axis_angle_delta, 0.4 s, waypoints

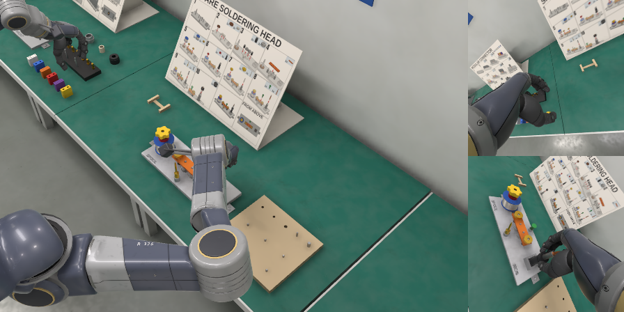R 545 -107 93, 0 -1 -100, 77 64 0, 17, tips 15 31 124, 24 63 125, 6 62 125, -9 41 57, -21 41 52. L 481 399 193, 0 -1 -100, -97 -26 1, 48, tips 15 -15 124, 24 -78 125, 6 -78 125, -10 -40 66, -21 -39 60. Base. Camera 11 -756 1097, 45 49 -74, 73 -68 0

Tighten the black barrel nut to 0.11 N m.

right position: -0.1 0.0 0.0; rotation: 0.00 0.02 -1.00 9.4; gripper: 0.2; thumb: 0.3 2.7 -1.1; index: -0.3 -1.5 -0.5; middle: 0.0 -1.4 -0.6; ring: 0.0 0.0 -0.1; little: 0.0 0.0 0.0
left position: -0.1 0.0 0.0; gripper: 4.9; thumb: 0.0 0.0 0.0; index: 0.0 0.0 0.0; middle: -0.1 0.0 0.0; ring: 0.0 0.0 0.0; little: 0.0 0.0 0.0
base: 0.0 0.0 0.0
